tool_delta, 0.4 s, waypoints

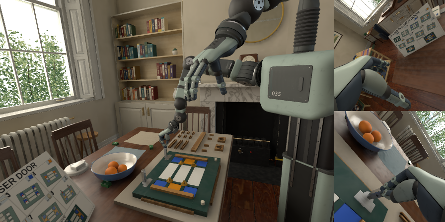R -35 426 946, 0 100 1, -93 0 37, 0, tips 12 33 105, 19 39 104, 5 40 104, -9 34 53. L 86 54 392, 0 100 0, 90 0 44, 81, tips 13 10 103, 18 -89 104, 3 -89 105, -11 -90 102. Base. Camera 539, -1 23 97, 100 6 0

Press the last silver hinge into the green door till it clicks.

R499496515502500500500t502512496i499495498m500496499r500500497 L501499500500500500500 B500500500
